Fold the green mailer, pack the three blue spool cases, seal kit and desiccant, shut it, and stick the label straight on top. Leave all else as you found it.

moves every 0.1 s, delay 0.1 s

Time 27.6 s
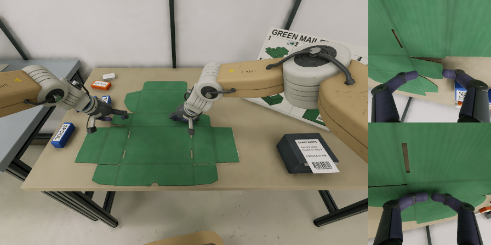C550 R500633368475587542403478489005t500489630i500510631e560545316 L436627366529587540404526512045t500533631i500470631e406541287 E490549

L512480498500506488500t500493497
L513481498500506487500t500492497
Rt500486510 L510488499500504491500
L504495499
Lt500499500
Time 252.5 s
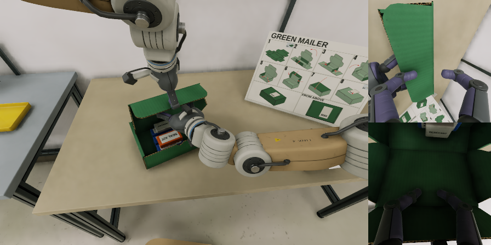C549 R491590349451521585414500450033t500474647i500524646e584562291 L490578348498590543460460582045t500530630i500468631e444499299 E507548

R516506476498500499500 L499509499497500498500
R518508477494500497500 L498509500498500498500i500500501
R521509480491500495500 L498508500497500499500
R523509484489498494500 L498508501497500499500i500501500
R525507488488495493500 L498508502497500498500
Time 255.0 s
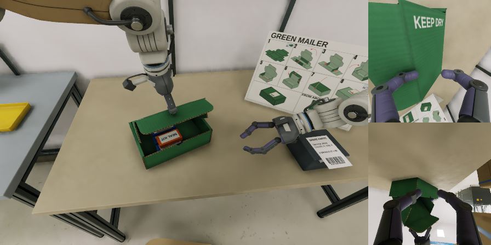C549 R553617333419559502497500400032t500475646i500524646e618547277 L489587349505596529457476587043t500530630i500471630e439506303 E507548

hold
R498498498 L498499499i500499501
hold
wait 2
L497489501
L496478503
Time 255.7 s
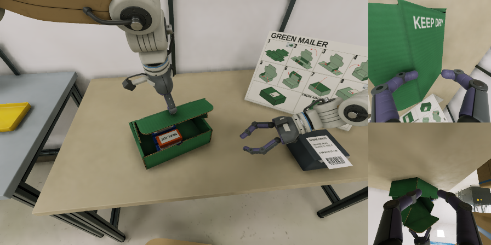C549 R553617332419559502497500400032t500475646i500524646e619547277 L488586349505596529457476587043t500530630i500470631e439505303 E507548

L496473504
L497475503501501499500
L496476502503503499500
R498499499 L495478499505505498500i500499500
L495480496507508496500e479488493
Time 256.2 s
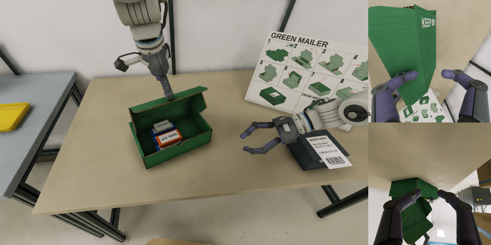C549 R552617332419559502497500400032t500475646i500524646e618547277 L487573351508594532460473588043t500530630i500470631e435499299 E507548

L495482493508510495500i500500499e473490493
L495483492509511495500i500501500
L496483491510512495500
L496484491510512494500
L495484492510512494500
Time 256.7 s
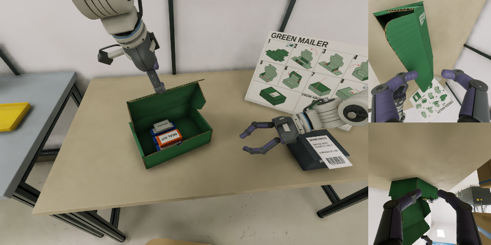C549 R552617333419559502497500400032t500475646i500524646e619547277 L485564348524586545475461589043t500530630i500471631e419495295 E507548

L495484492510512494500
L496485492509511495500i500499500
L497490494506507497500
hold
hold
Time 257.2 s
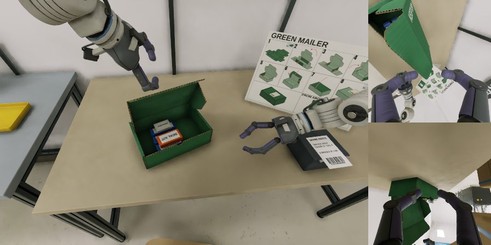C549 R553617333419559502497500400032t500475646i500524646e619547277 L484558346537578551485451586044t500530630i500470631e408496292 E507548

hold
hold
hold
B501497503
B502491513
B505481527
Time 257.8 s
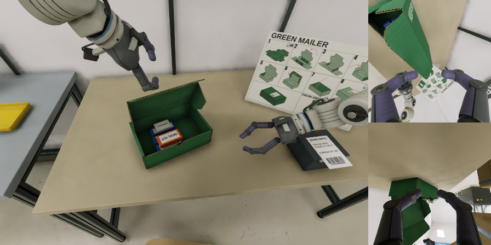C549 R553617333419559503497500400032t500475646i500524646e620547278 L485558346537578551485451586044t500530630i500470631e408496292 E507548

B508472540
B511463552
B514456562
B516452568
B517448574
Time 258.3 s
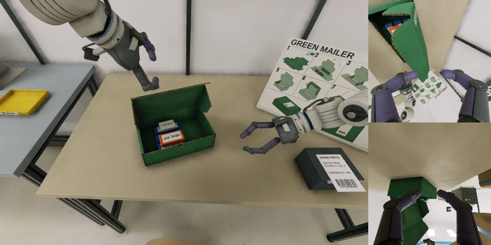C548 R553617333419559502497500400032t500475646i500524646e620547281 L484558346537578551485451586044t500530630i500470631e409496291 E507548

B518446577
B517447575
B516451571
B514456563
R498498499500500500500 B512462553
